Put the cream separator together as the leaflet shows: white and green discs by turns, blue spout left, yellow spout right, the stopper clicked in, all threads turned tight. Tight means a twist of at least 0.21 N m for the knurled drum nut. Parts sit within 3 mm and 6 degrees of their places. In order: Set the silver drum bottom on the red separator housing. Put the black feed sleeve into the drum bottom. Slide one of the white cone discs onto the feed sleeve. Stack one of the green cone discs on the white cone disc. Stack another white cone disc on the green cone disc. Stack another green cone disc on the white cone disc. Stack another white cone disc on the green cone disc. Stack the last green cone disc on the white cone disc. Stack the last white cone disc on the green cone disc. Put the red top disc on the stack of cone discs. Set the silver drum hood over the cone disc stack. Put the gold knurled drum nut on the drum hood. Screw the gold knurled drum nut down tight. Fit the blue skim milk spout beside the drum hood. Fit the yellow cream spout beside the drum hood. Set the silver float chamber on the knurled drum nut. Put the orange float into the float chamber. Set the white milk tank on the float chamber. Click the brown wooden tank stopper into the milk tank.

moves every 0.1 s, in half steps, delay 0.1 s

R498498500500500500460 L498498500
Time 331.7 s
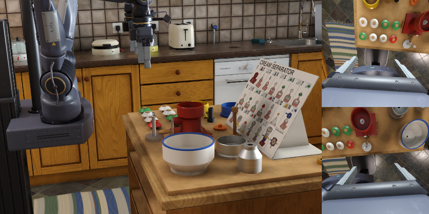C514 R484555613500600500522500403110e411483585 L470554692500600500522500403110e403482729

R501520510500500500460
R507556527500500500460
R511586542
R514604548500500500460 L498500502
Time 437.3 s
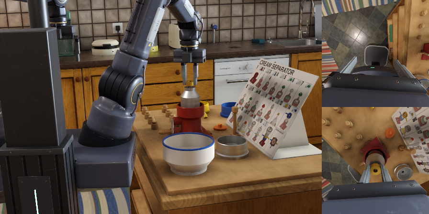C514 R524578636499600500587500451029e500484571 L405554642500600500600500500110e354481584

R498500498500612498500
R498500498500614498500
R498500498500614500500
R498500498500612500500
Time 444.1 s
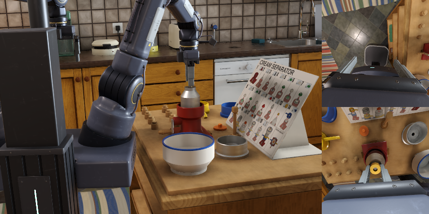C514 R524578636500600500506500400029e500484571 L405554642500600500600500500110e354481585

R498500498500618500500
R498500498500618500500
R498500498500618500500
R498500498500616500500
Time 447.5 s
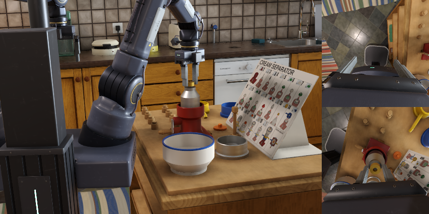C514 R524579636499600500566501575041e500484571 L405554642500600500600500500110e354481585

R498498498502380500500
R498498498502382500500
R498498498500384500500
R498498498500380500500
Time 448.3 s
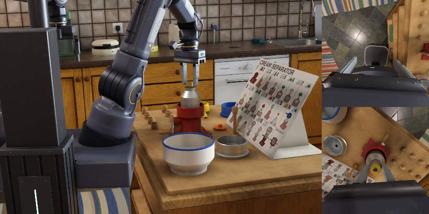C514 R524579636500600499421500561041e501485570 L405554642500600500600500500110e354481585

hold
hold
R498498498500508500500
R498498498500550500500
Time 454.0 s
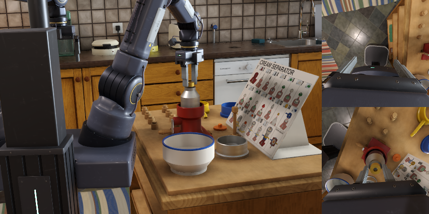C514 R524579636500600500550500587042e501485570 L405554642500600500600500500110e354482584

R498498500500382500500
R498498498500380500500
R498498498500384500500
R498498498502382500500
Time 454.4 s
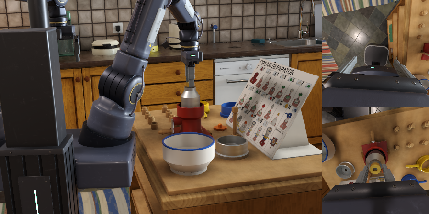C514 R524579636500600499463500593042e501485570 L405554642500600500600500500110e354482584

R498500498502392502482
R498498498500430500500
R498498500500476500500
hold
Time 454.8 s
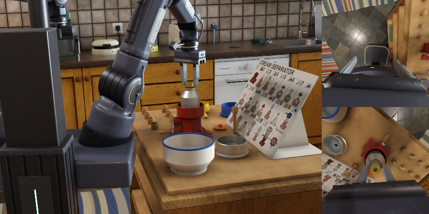C514 R524579636500600500422500563042e501485570 L405554642500600500600500500110e354482584

hold
hold
hold
R498498498
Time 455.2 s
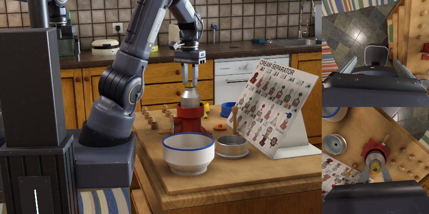C514 R524579636499600500422500563031e501485570 L405554642500600500600500500110e354482584

R498498498500508500500
R498498498500550500500
R498498498500592498490
R498498498500614498500
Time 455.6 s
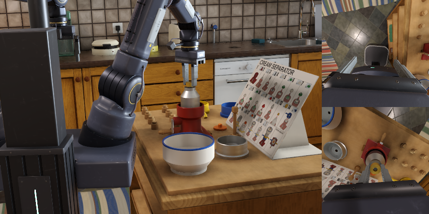C514 R524579636499600500440500580031e501485570 L405554642500600500600500500110e354482584

R498498498500618500500
R498498498498618500500
R498498498498620500500
R498498498500616500500
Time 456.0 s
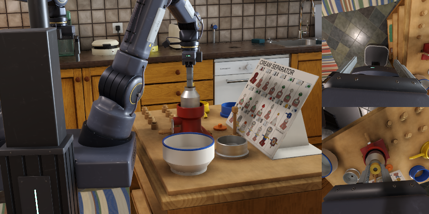C514 R524579636500600500533500594031e500485570 L405554642500600500600500500110e354482584

R498498498500618500500
R498498498498620500500
R498498498498616500500
R498498498500618500500
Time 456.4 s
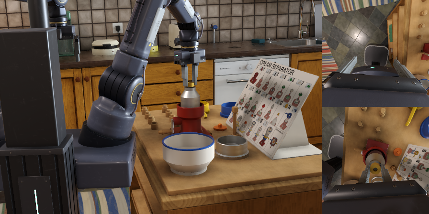C514 R524579636500600500594500534031e500484571 L405554642500600500600500500110e354482584

R498498498500616500500
R498498498500620500500
R498498498500618500500
R498498498500618500500
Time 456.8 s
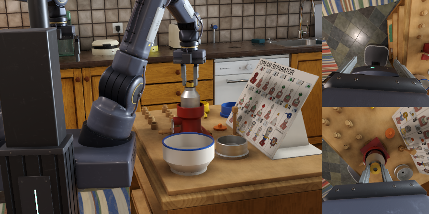C514 R524579636500600500586500450031e500484571 L405554642500600500600500500110e354482584

R498498498500618500500
R498498498500616500500
R498498498500620500500
R498498498500616500500
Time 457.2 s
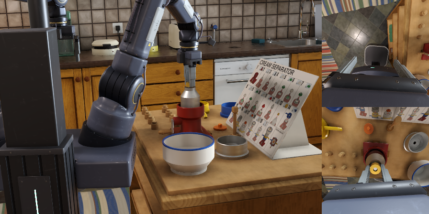C514 R524579636500600500526500404031e499484571 L405554642500600500600500500110e354482584

R498498498500616500500
R498498498500620500500
R498498498500620500500
R498498498500618500500
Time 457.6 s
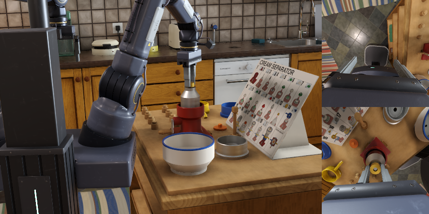C514 R524579636500600500434500425031e499484571 L405554642500600500600500500110e354482584

R498498498500618500500
R498498498500618500500
R498498498500610500510
R498498498500568500500
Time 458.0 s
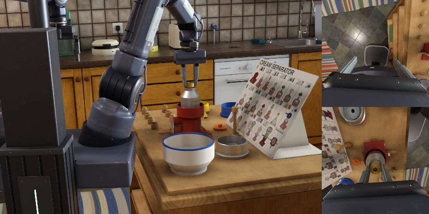C514 R524579636499600500400499501031e499484572 L405554642500600500600500500110e354482584

R498498498500526500500
hold
hold
hold
R498498498500450500500
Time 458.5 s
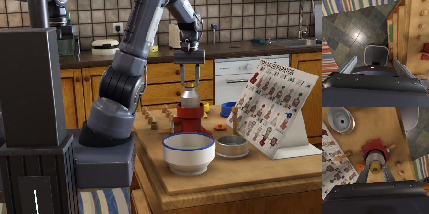C514 R524579636499600500401499512041e499484572 L405554642500600500600500500110e354482584

R498498498500402500500
R500498498500382500500
R498498498500382500500
R498498498500382500500
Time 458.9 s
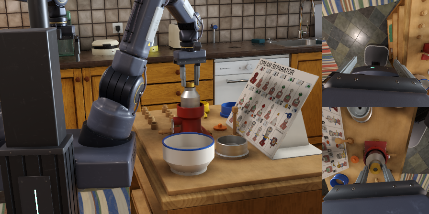C514 R524579636500600500416500446041e499484572 L405554642500600500600500500110e354482584

R498498498500384500500
R498498498502382500500
R498498498502382502500
R500498498500382500500
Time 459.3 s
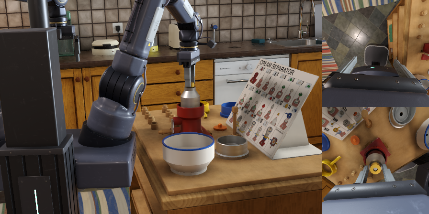C514 R524579636500600500488500401041e499484571 L405554642500600500600500500110e354482584

R498498500500384500500
R498498498500382500500
R498498498500380500500
R498498498500382500500
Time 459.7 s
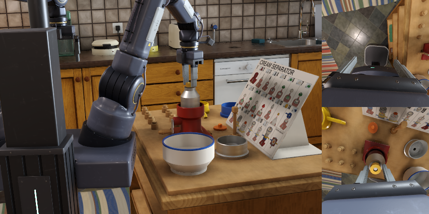C514 R524579636500600500568500427041e499484571 L405554642500600500600500500110e354482584

R498500498500382500500
R500500498500382500500
R498498498500380500500
R498498498500380500500
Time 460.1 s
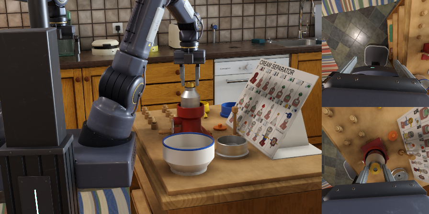C514 R524579636500600500600500506041e500484571 L405554642500600500600500500110e354482584

R498498498500382500500
R498498500500384502500
R498498498500382502500
R498498498502384500500
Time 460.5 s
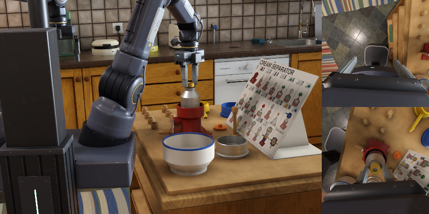C514 R524579636500600499567501575041e500485571 L405554642500600500600500500110e354482584

R498498498502382500500
R498498498500384500500
R500498498500382500500
R498498498502384500500
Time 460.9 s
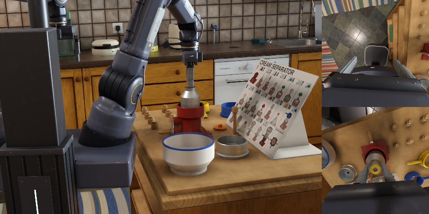C514 R524579636500600499474500597041e500485571 L405554642500600500600500500110e354482584

R498498498502392500483
R498498498500432500500
R498498500500474500500
hold
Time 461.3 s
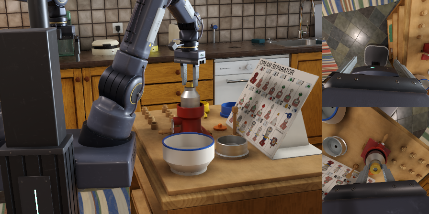C514 R524579636500600500422500563031e500485571 L405554642500600500600500500110e354482584

R498498498500500500500
hold
R498498498500508500500
R498498498500550500490
R498500498500592500500e506502497
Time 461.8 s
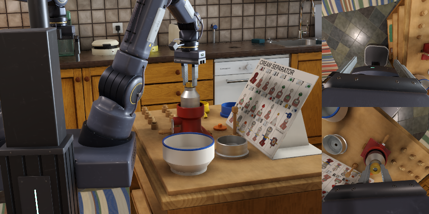C514 R524579636500600500426500567031e500485571 L405554642500600500600500500110e354482584

R498500498500614500500
R500500498500618500500
R498500498500620498500
R498500498500616498500
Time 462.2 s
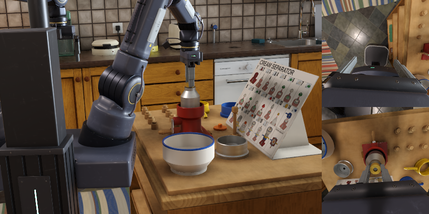C514 R524579636499600500490500600031e501485570 L405554642500600500600500500110e354481584

R498498498498616500500
R500498498500618500500
R498498498500618500500
R498498498500616500500
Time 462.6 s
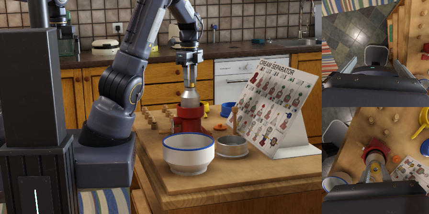C514 R524579636499600500578500563031e501485570 L405554642500600500600500500110e354482585

R498498498498618500500
R498498498498616500500
R498498498500618500500
R498498498500620498500
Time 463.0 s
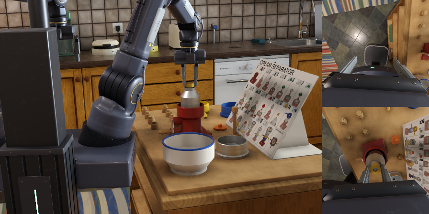C514 R524579636499600500598501480031e500485571 L405554642500600500600500500110e354481584

R498498498500616498500
R500498498500616500500
R500498498500618500500
R498498498498616500500
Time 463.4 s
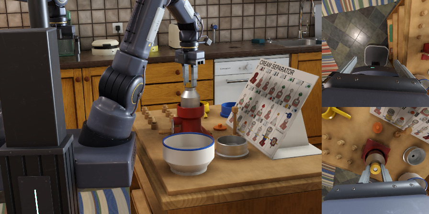C514 R524579636499600500557500418031e500484571 L405554642500600500600500500110e354481584

R498498498498616500500
R498498498498616500500
R498498498498620500500
R498498498498620500500
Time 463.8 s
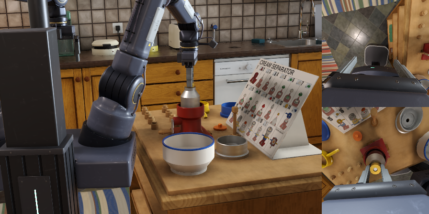C514 R524579636499600500462500407031e500484571 L405554642500600500600500500110e354481584

R498498498500616500500
R498498498500616500500
R498498498500618500500
R498498498498612500500
